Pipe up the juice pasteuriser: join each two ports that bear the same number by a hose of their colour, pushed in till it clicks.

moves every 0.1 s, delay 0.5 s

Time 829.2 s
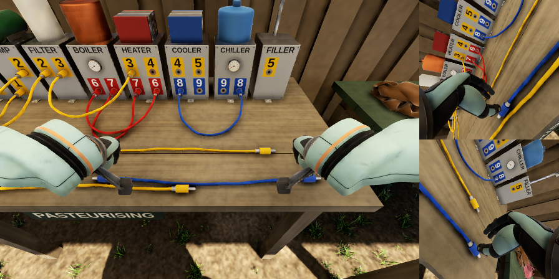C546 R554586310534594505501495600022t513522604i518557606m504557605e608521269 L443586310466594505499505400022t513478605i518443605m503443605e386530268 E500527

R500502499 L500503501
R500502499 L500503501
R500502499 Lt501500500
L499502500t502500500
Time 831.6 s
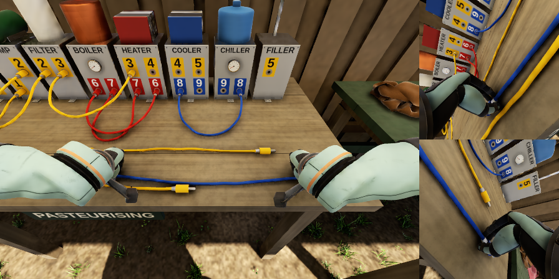C546 R556596311535594506500494600014t512524605i518549606m504552606e609528272 L441596313466594506499506400014t513475605i518449607m503448606e386536269 E500527

Rt502521492i499486493m500492497
Rt502519493
R500501498i497487494
Ri494490495
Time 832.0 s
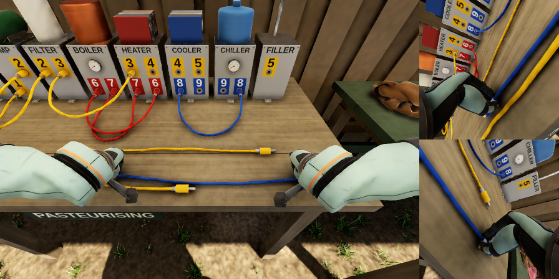C546 R556596311535594506500494600009t513526605i518545606m504550605e609528272 L441596313465594506499506400007t513471604i518454606m503449605e386536269 E500527

hold
hold
hold
hold
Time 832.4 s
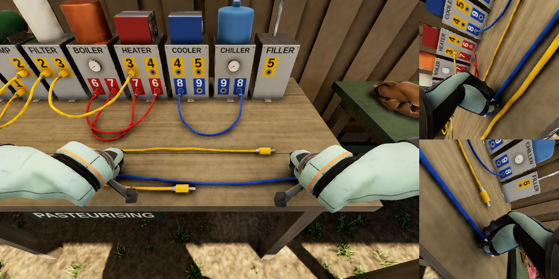C546 R556596311535594506500494600006t513528604i523542605m503550605e609527272 L441596313465594506499506400007t513471604i518454606m504449606e386536269 E500527

R501488499 L500490498
R501476499500499500500 L500478498499502500500
R500463498500495500500t503514496i501491497m501495499 L500463498500505500500t501484494i498512495m500507497
R499454498500491500500t503515495i501490496m501495498 L501454498500509500500t501486495i498511495
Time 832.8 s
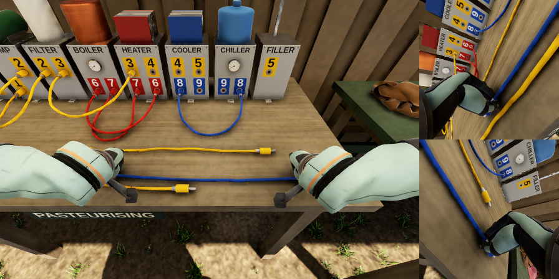C546 R556596310535594506500494600006t511528604i516544605m503549605e609528272 L441596313465594506499506400007t513471604i518454606m504449605e386536269 E500527

R498456499500484500500t503517495i501489496m501494498 L503457498500517500500t501484494i498512495
R496464501500478500500t502516495 L505464500500523500500t501482493i499513494
R492471505500475500500t502518494i499489495 L509471504500526500500t501481493i499514494m500508497
R489476509499473500500t502520493i498487495m500493497 L513475508500527500500
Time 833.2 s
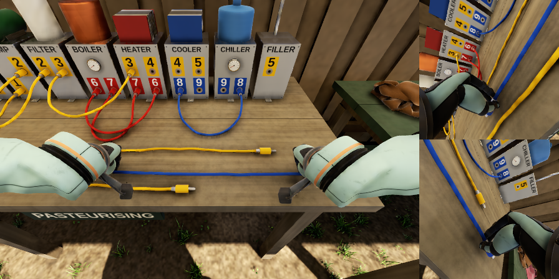C546 R556589310534594506498494600006t511528604i516544605m503549605e610525269 L441590312466594506497505400007t514471604i519454606m504450606e385533267 E500527

R487479511500473500500t503521492i498487494 L515478511500527500500
R484481512501473500500e501498497 L518480511500527500500
R480483512501472500500m500492496e497499504 L523483512501527499500
R475486513501473501500 L528487512502527499500
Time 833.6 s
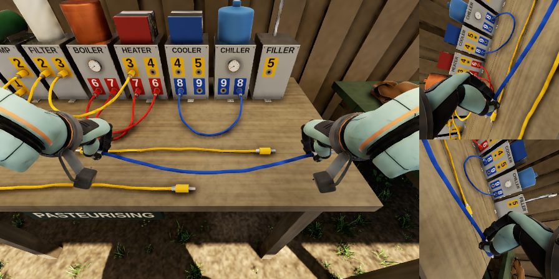C546 R554572311531594515471494596006t512527605i519544605m504550606e616520259 L443572313469594515469505405007t513471604i517454606m504450605e380527258 E500527

R469490514502473502500i494491496m500492497 L533490513502527499500
R465493515503473502500 L538493515502526498500e517507527
R461495515503473502500 L543495515502526497500e522508531
R458496515503473503500i497488495 L545497514503526497500
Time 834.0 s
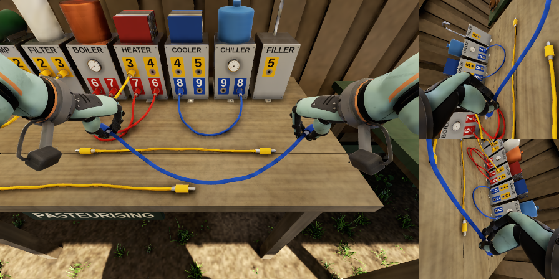C546 R547563317523594526435495575005t513528605i523541605m504550606e619520255 L451563318477594526433505426007t513472604i514454605m503451605e379527256 E500527

R459498513503476503500 L544498513503524497500
R463500511503480503500 L539499511503520497500
R472500508502485502500 L529500507503514497500
R482500504501491502500 L519500504502509498500
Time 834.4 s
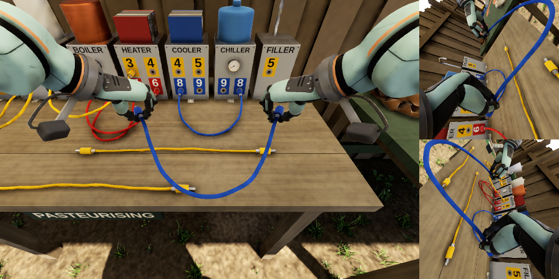C546 R529559325505593536408491537006t511528604i518543605m503550606e613522265 L470559326495593535407509463007t513472604i514454605m503451605e387529268 E500527

R491499500501495501500 L509499501
hold
hold
R500499499
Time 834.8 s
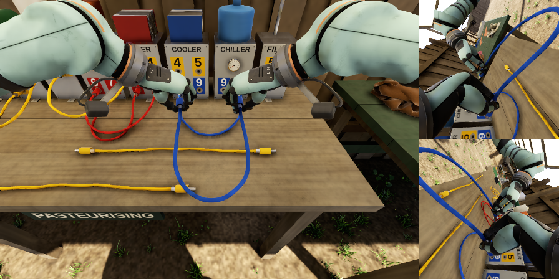C546 R514559330491592538401486509006t511528604i518542606m503550606e605526274 L486559331509592538401513491007t513472604i514454605m503451605e396534278 E500527

hold
hold
hold
L499499499
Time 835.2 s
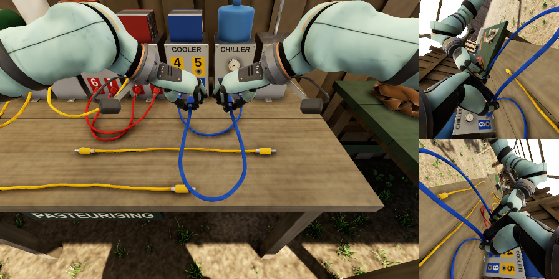C546 R511559331488591539401485503006t511528604i518542606m503550606e601529278 L490559332512591538401515497007t513472604i514454605m503451605e399536281 E500527

L499499499500501500500
hold
hold
B501500500
B508500500
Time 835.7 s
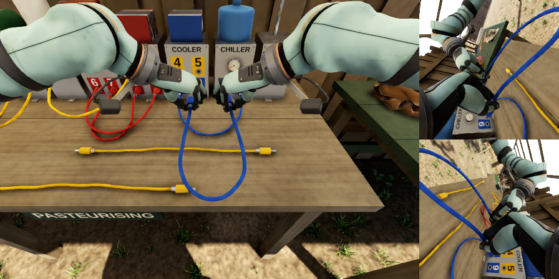C546 R511559331488591539401485503006t511528604i518542606m503550606e601529278 L490559332512591538401515497007t513472604i514454605m503451605e399536281 E500527

B520499499
B533498499
B542498499
B545498499
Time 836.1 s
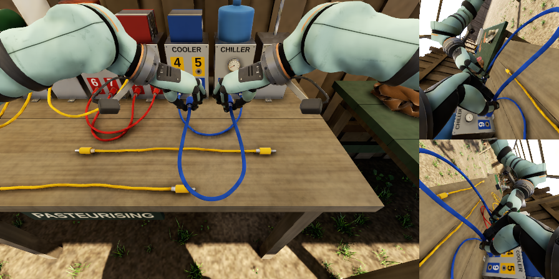C546 R511559331488591539401485503006t511528604i518542606m503550606e601529278 L489559332513592538401515497007t513472604i514454605m503451605e399536281 E500527

B543498499
L500495494 B535498499
B523499499
B510499500
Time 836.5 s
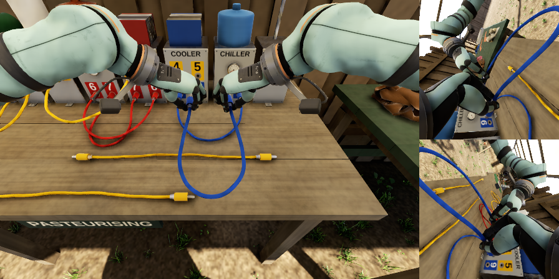C545 R511559332488591539401485503006t511528604i518542606m503550606e601530281 L490559333513591539401515498007t513472604i514454605m503451605e400537283 E500527

hold
hold
hold
hold
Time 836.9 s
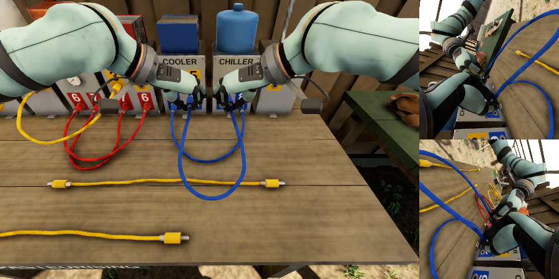C546 R511559331488592538401485503006t511528604i518542606m503550606e602528276 L490559331513592538401515497007t513472604i514454605m503451605e399536279 E500527

hold
hold
hold
hold
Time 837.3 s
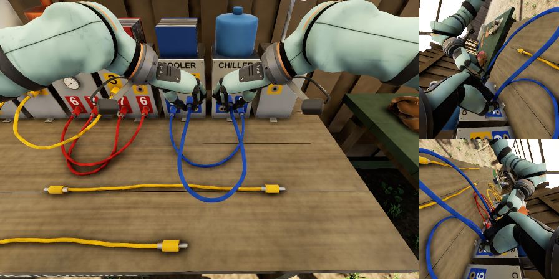C546 R511558331488591539401485503006t511528604i518542606m503550606e602529278 L490559331513591539401515498007t513472604i514454605m503451605e399536281 E500527

hold
hold
hold
hold
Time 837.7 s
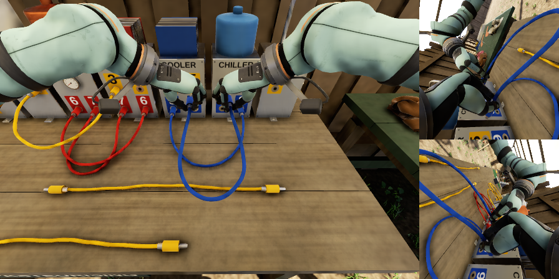C546 R511559331488591538401485503006t511528604i518542606m503550606e601529278 L490559332513592538401515497007t513472604i514454605m503451605e399536281 E500527

R500506503 L500506503
R499516508500501500500 L499515508501501500500
R499526514500502500500 L499525514
R499532519500502500500 L498531518501501500500
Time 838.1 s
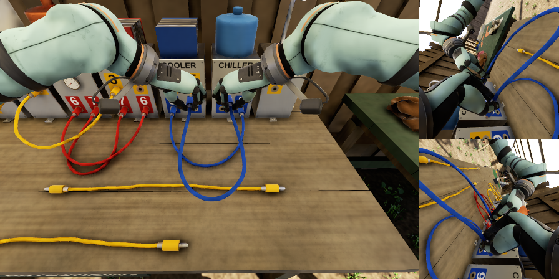C546 R511559331488591539401485503006t511528604i518542606m503550606e601529278 L490559332513592538401515497007t513472604i514454605m503451605e399536281 E500527

R499536523499502500500 L498535521502501500500
R498536524500502500500 L498536524502501500500
R498532524500502500500 L499532524502501500500
R499526522 L499525522
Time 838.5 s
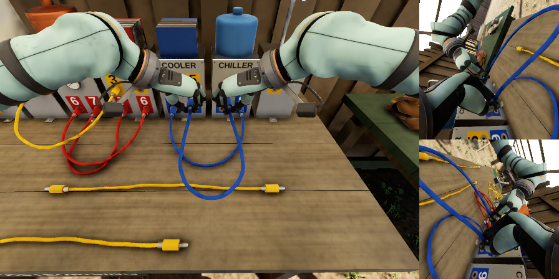C546 R511563333488591538401485503006t511528604i518542606m503550606e601531280 L489563334513591539401515498007t513472604i514454605m503451605e399539282 E500527

R500516517501501501500e488513507 L500516517501501500500
R500508512 L500508512
R500502506 L500502505
hold
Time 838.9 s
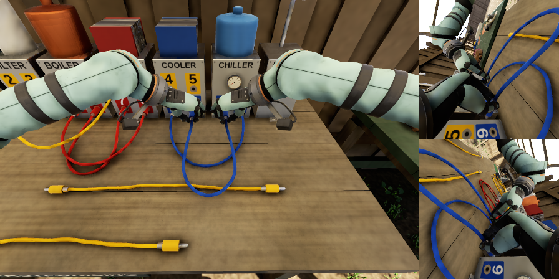C546 R510579343489592538401485506006t511528604i518542606m503550606e597541284 L489579344514591540401515500007t513472604i514454605m503451605e402550284 E500527

hold
hold
hold
hold
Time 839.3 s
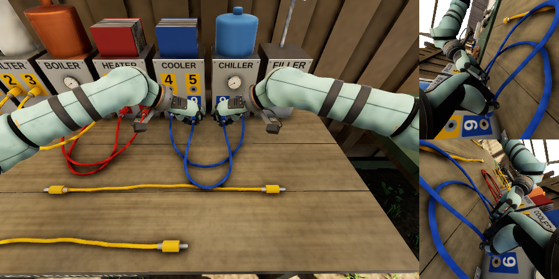C546 R510588352489592538401485508006t511528604i518542606m503550606e592547286 L488587352514590541401515502007t513472604i514454605m503451605e407556286 E500527

L500497498
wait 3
R500498504 L500498505
R500498509 L500498511
R501499509 L501498510
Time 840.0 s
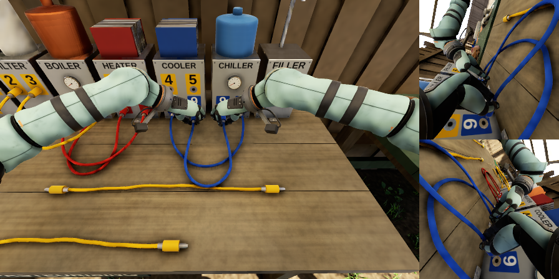C546 R510588353489592538401485508006t511528604i518542606m503550606e592547287 L488588353514590541401515502007t513472604i514454605m503450605e407556287 E500527

R500499507 L501498507
R500497506 L500497505
R500497505 L500498505
R500499505 L500500506
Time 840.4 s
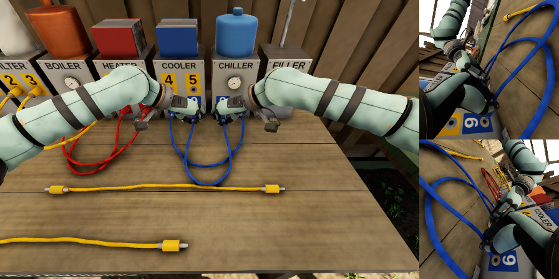C546 R510588354489592538402485508006t511528604i518542606m503550606e591548287 L488588355514590541401515502007t513472604i514454605m503450605e408557287 E500527

R500501505 L500502505
R501501504 L499502504
hold
hold
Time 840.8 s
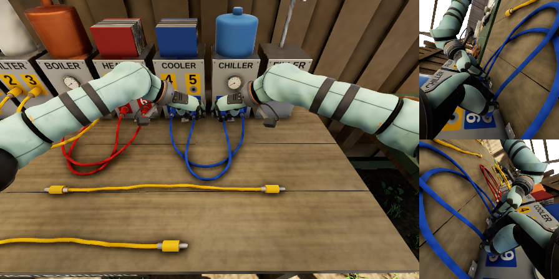C546 R510588358489592538401485508006t511528604i518542606m503550606e589549288 L488587358514590541401515502007t513472604i514454605m503450605e411557288 E500527

hold
hold
hold
R501500505t504528487i497482491m500489495 L499500503t503473488i502519491m501510495
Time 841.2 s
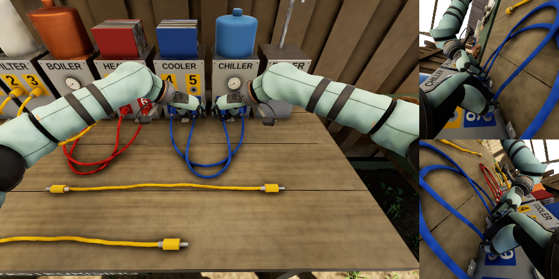C546 R510589360489592538401485508006t511528605i519543606m503550606e587550290 L489588361515590541401515502007t513472604i515454605m503451605e413558290 E500527

R501500508t505530486i497481490m500488495 L499501507t503472486i502520490
R501501509i497480490 L498501509t503471486
R503501510 L497501510i500520490
R503502513 L497502512
